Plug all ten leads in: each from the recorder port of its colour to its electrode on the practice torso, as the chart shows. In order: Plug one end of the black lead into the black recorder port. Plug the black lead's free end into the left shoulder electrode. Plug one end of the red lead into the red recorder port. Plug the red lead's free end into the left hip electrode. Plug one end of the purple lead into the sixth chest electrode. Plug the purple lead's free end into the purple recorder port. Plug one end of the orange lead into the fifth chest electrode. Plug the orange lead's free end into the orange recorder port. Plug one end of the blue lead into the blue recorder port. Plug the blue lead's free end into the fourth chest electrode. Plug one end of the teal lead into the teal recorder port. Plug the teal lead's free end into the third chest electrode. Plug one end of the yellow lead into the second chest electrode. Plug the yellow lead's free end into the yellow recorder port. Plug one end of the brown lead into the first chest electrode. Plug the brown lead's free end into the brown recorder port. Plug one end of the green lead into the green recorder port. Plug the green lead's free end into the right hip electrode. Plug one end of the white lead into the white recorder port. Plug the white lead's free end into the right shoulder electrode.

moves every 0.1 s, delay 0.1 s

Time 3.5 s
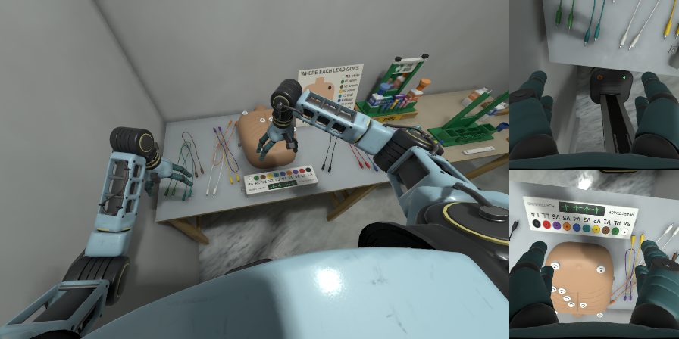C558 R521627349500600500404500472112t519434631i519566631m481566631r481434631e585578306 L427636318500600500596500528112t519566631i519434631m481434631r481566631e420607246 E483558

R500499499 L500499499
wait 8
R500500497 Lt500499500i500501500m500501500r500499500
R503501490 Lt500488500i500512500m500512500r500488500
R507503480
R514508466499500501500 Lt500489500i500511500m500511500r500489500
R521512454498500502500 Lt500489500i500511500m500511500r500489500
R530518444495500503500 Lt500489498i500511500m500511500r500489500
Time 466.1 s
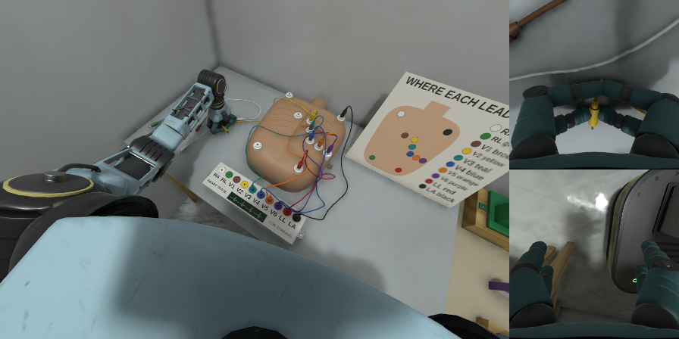C563 R560732183498600496404500528112t519434631i519566631m481566631r481434631e551602174 L466646375499600501573500568000t519512606i519501605m481490607r481511607e435594305 E520562

L510452494508509506500r500485489
L514448492516515512500
L516450490524519517500
L516455490530522520500t500492495e478500492
L516460489534523519500e474499491
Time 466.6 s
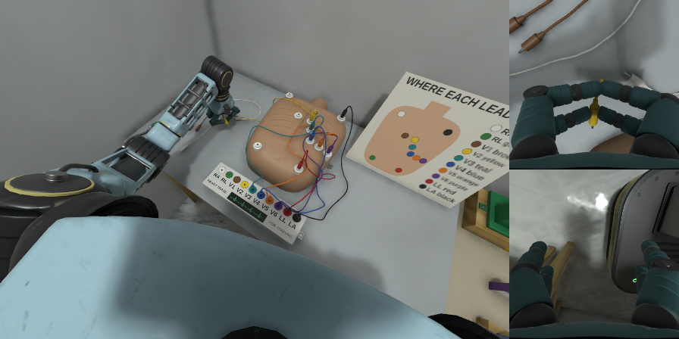C563 R560732183498600496404500528112t519434631i519566631m481566631r481434631e551602174 L470629373488597520583499555000t519512607i519501606m481490608r481511608e432594304 E520562

L515464489536524517500i500511491e470500487
L515466488537525514500m500515489e473507480
L515468488537526511500e474514470
L515468488538527508500e475519461
L513469488538528505500t500491494e472519452
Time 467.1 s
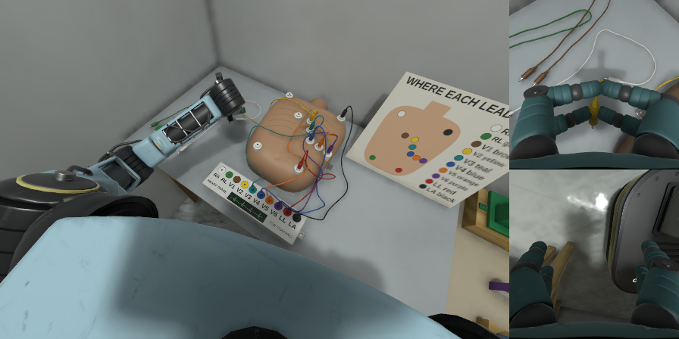C563 R560732183498600496404500528112t519434631i519566631m481566631r481434631e551602174 L475615371485573567597497525000t519512607i519501606m481490608r481511608e422595298 E520562

L512469488538529503500e469516446
L511471488536530500500e468512442
L510472488534530498500m500515488r500484488e470507441
L509474488530530495500e473503443
L509476488527530494500e476499448
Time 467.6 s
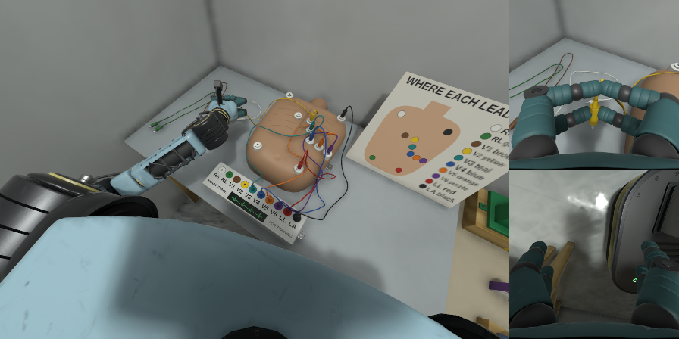C563 R560732183498600496404500528112t519434631i519566631m481566631r481434631e551602174 L481603368515535593599495486000t519512607i519501606m481490608r481511608e411601279 E520562

L509476487524532492500e475491459
L509475486521534491500e471481474
L510473484516538491500e463467492
L510471482512542492500
L511469480508545493500
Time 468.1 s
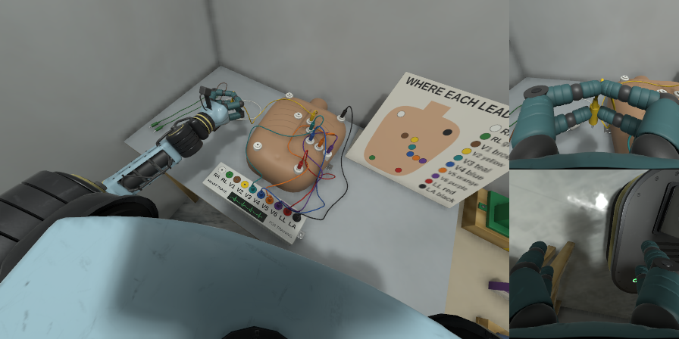C563 R560732183498600496404500528112t519434631i519566631m481566631r481434631e551602175 L485593363556506582583495444000t519511607i519501607m481490608r481511609e400597266 E520562

L513467478505547494500
L515467474503548496500r500484487
L515467471502547497500
L513471468501544499500
L511477464500541501500i500512489
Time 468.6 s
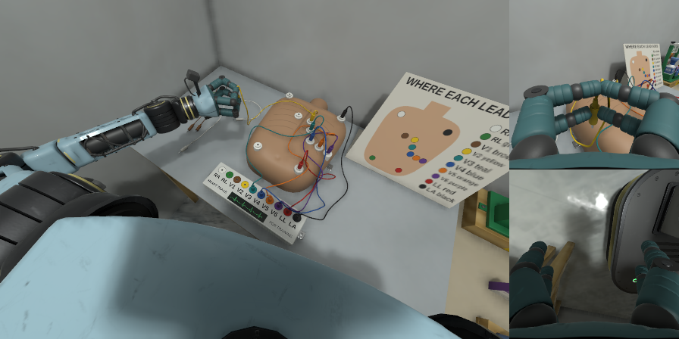C563 R560732183498600496404500528112t519434631i519566631m481566631r481434631e552602175 L492581352593497535535496407000t519511607i519501607m481490608r481511609e387573279 E520562

L510488457499537503500e503477522
L511499448499533506500
L509516440500525507500
L507531434500516507500
L504546433500507506500
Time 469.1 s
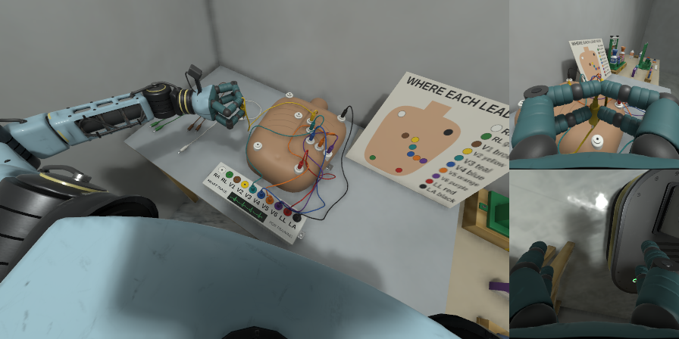C563 R560732183498600496404500528112t519434631i519566631m481566631r481434631e551602174 L497579333600501493493496400000t519511607i519501607m481490608r481511609e387562287 E520562

L502555435500500505500
L501561440500498504500
L500563447500498503500
L500560458
L499554469500500502500
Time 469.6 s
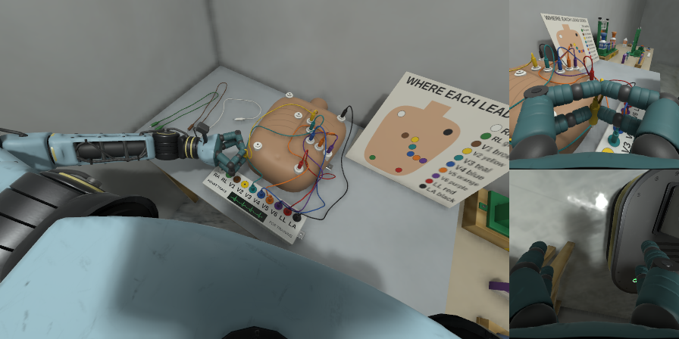C563 R560732183498600496404500528112t519434631i519566631m481566631r481434631e551602174 L498601311600506492493495400000t519511607i519501607m481490608r481511609e385559283 E520562

L500544481
L500533489
L501521494
hold
hold
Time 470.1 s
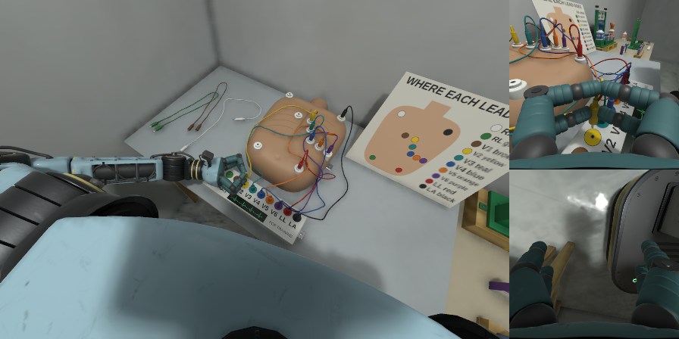C563 R560732183498600496404500528112t519434631i519566631m481566631r481434631e551602174 L497616304599507492493495400000t519511607i519501607m481490608r481511609e386569280 E520562

L500501500
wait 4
L501500501
hold
hold
hold
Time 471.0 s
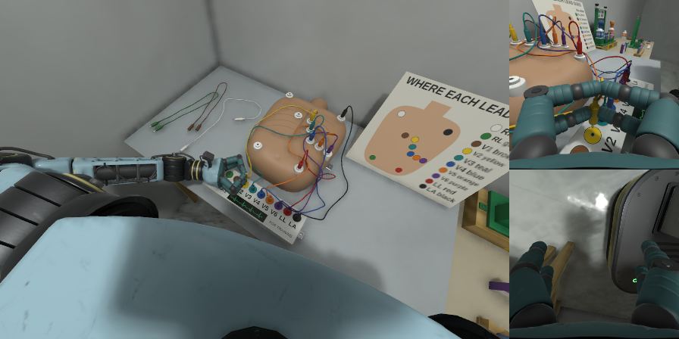C563 R560732183498600496404500528112t519434631i519566631m481566631r481434631e551602174 L497616304599508492493495400000t519511607i519501607m481490608r481511609e386570280 E520562

hold
L500503499
L500506499
L500510498
L500511498
L500510499
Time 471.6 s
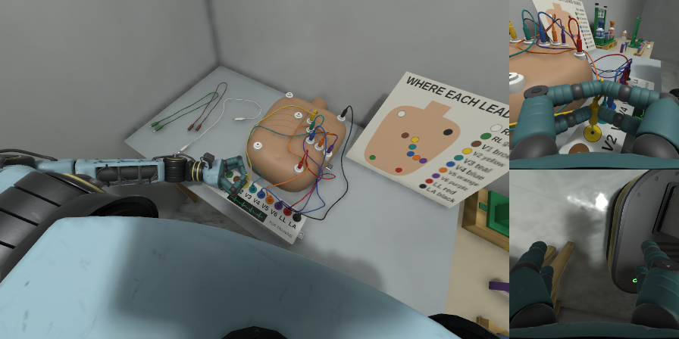C563 R560732183498600496404500528112t519434631i519566631m481566631r481434631e551602174 L497618304599507492493495400000t519511607i519501607m481490608r481511609e387571279 E520562

L500508500
L500507500
L500506500
hold
L501503500
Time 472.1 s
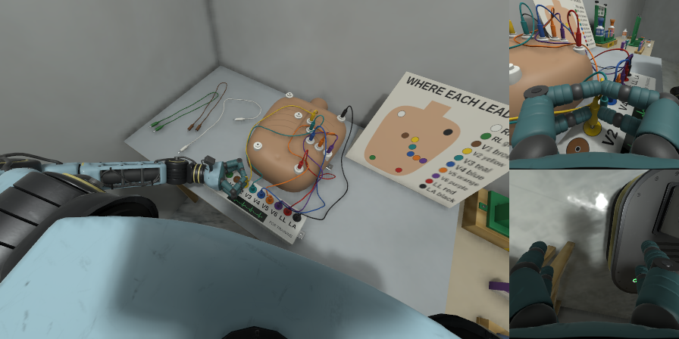C563 R560732183498600496404500528112t519434631i519566631m481566631r481434631e552602174 L497621304599508492493495400000t519511607i519501607m481490608r481511609e387573279 E520562

hold
hold
hold
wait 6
L499503500
L498505501
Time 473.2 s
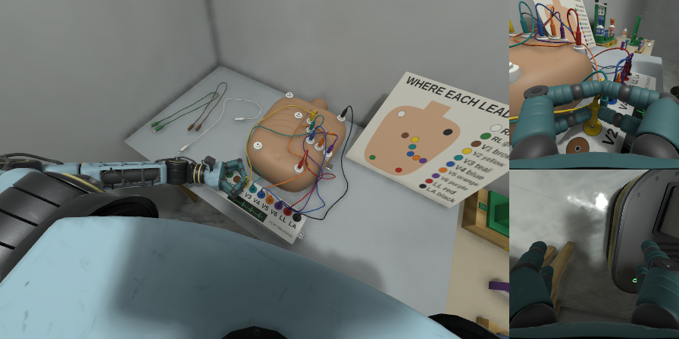C563 R560732183498600496404500528112t519434631i519566631m481566631r481434631e552602175 L497621304599508492493495400000t519511607i519501607m481490608r481511609e387573279 E520562

L497507501
L498508501
L499509501
L500509501
L500510501
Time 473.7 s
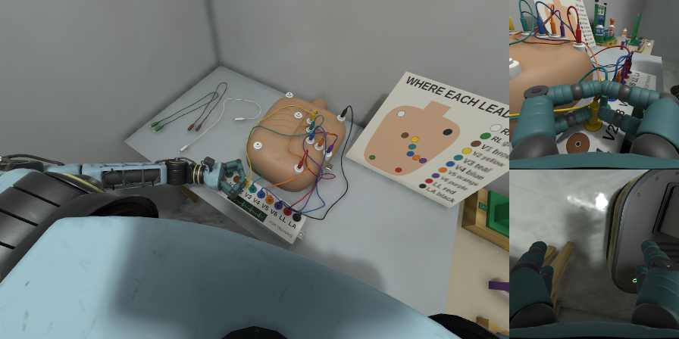C563 R560732183498600496404500528112t519434631i519566631m481566631r481434631e551602175 L497623304599508492492495400000t519511607i519501607m481490608r481511609e388574279 E520562

L500510500
L500508500
hold
Li500511490m500514489r500486489
Lr500487490
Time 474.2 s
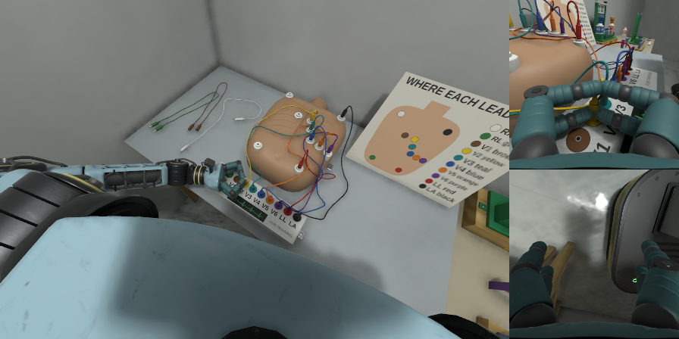C563 R560732183499600496404500528112t519434631i519566631m481566631r481434631e552602175 L496625304599508492492496400000t519511607i519501607m481490608r481509607e388575279 E520562

Lm500514489
Li500512490m500515489r500486489
hold
L501503500t500493494i500509491m500513490r500488490
L502499500t500498498i500498498m500505496r500496496
L502497500t500504501i500486502m500495500r500505501
Lt500506502i500481503m500492502r500509502
L498498501t500507502i500483503m500491502r500510502
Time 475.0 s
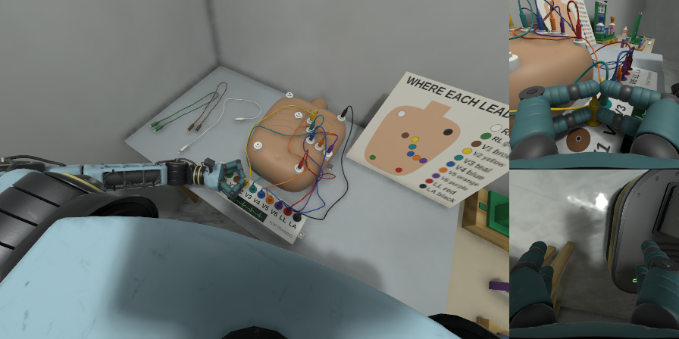C563 R560732183499600496404500528112t519434631i519566631m481566631r481434631e552602174 L496624304599508492493495400002t519513607i519495607m481489607r481511607e388575279 E520562

L490499501t500506502i500490501r500508502
L484498501t500502500i500496500m500497500r500503500
L483496501
L485491503501499503500t500499500r500499500
L488485507501497509500t500499500m500501500
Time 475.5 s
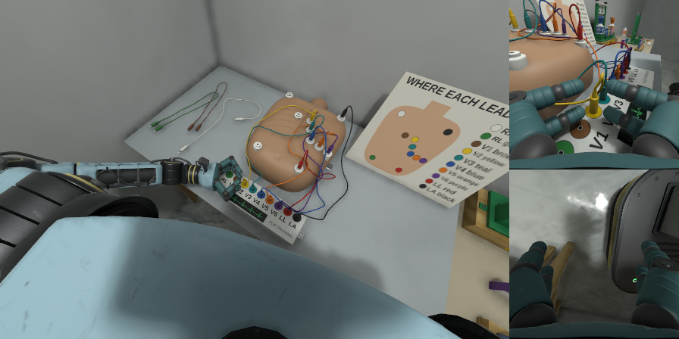C563 R560732183498600496404500528112t519434631i519566631m481566631r481434631e552602174 L492623305599508492493495400021t519519609i519482609m481481609r481519609e387571279 E520562

L488483513501493514500
L485485522500486516500
L481489529500481516500
L477493535499476515500
L473496541498474515500
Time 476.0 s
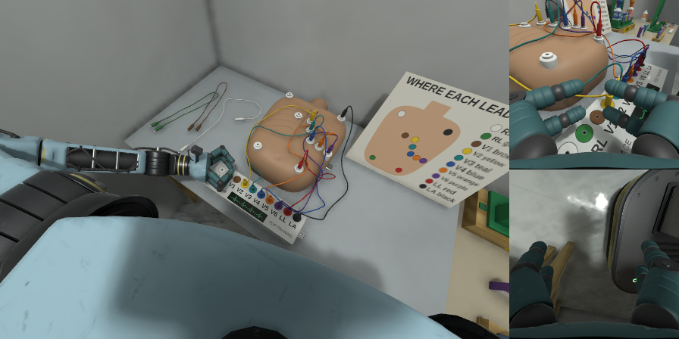C563 R560732183499600496404500528112t519434631i519566631m481566631r481434631e552602174 L486618312597525507508496400020t519518609i519482609m481482609r481518609e384553283 E520562

L469498547497471516500
L464499554495470517500t500503500i500497500m500496500r500503500
L460499561494469518500
L458499565492472518500
L457499568490475518500
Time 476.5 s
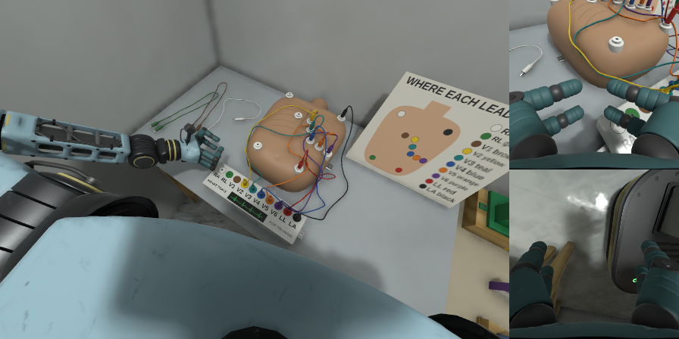C563 R560732183498600496404500528112t519434631i519566631m481566631r481434631e551602174 L473618332580546538545497411025t519521609i519480609m481479609r481520609e385537284 E520562

L456499570488479519500e497507495
L455498571487483519500
L456499570485487520500
L458500566485490519500
L462504560483490519500
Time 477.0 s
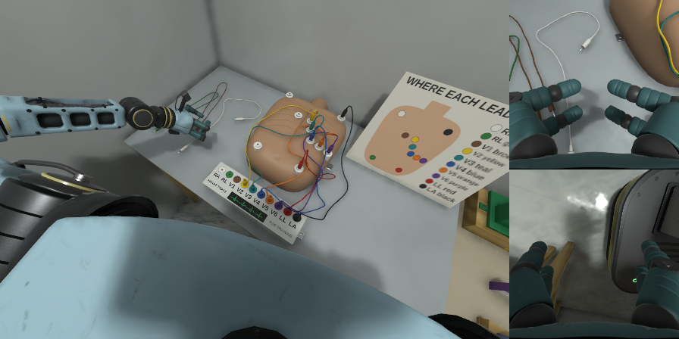C563 R560732183498600496404500528112t519434631i519566631m481566631r481434631e551602174 L456619359555571545565498424026t519521609i519479609m481478609r481521609e384540283 E520562

L465509554482489520500
L473514544479484520500
L482519532477477520500
L491524520475472520500
L498527511474471520500
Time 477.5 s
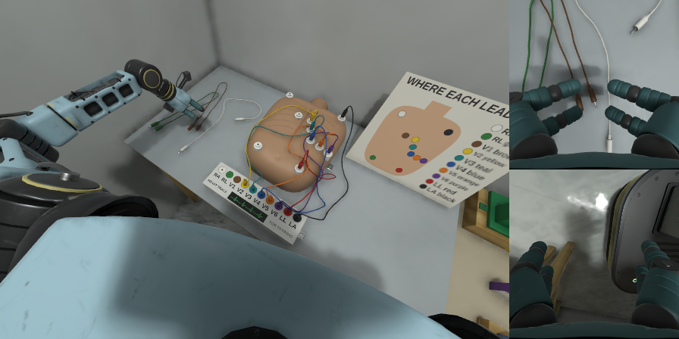C563 R560731183499600496404500528112t519434631i519566631m481566631r481434631e552602174 L444624376528591530578496438026t519521609i519479609m481478609r481521609e391566291 E520562

L502529506475474518500
L504529503478481515500
L504525501482488512500
L503520500488494508500
L502513500
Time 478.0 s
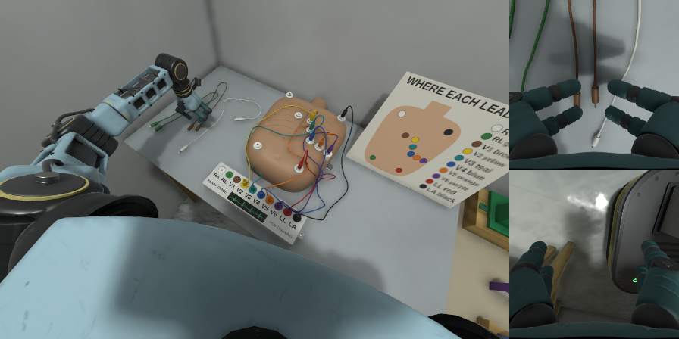C563 R560732183498600496404500528112t519434631i519566631m481566631r481434631e551602174 L443635378504600505593498462026t519521609i519479609m481478609r481521609e408577304 E520562

L502507500
L501503499499500501500
hold
hold
hold
hold
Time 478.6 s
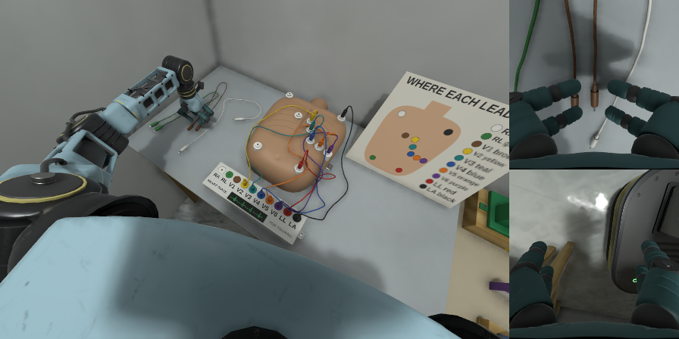C563 R560732183498600496404500528112t519434631i519566631m481566631r481434631e551602174 L443638378501600501593499463026t519521609i519479609m481478609r481521609e413578307 E520562

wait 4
L502503499t500499499i500502499m500502499r500498499
L503507498501500501500t500497499i500505498m500505498r500495498
L504514498t500499499i500502499m500502499r500498499
L504518499t500497499i500504498m500504498r500496498
L502517499t500500501i500499501m500499501r500502501
L501513500r500502501
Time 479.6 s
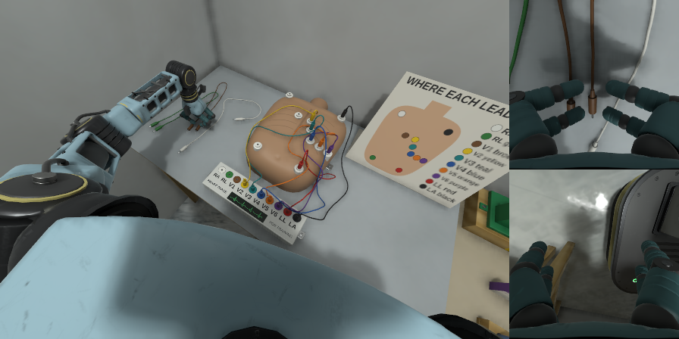C563 R560732183498600496404500528112t519434631i519566631m481566631r481434631e551602174 L444642378501600502593500463020t519519608i519482608m481482607r481518608e414579307 E520562

L499509500
L498507500m500499501r500501501
L498507500
L499507500
L499507499
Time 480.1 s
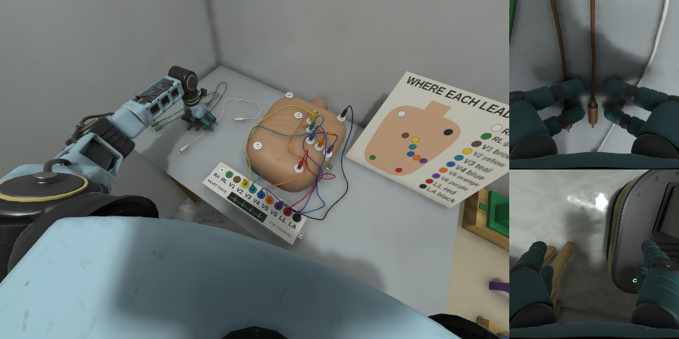C563 R560732183498600496404500528112t519434631i519566631m481566631r481434631e551602174 L444646378500600502593500463022t519519609i519481609m481481608r481520609e415580307 E520562

Lm500499501
Lt500501500
Lt500495500i500505500m500504501r500496501
hold
hold
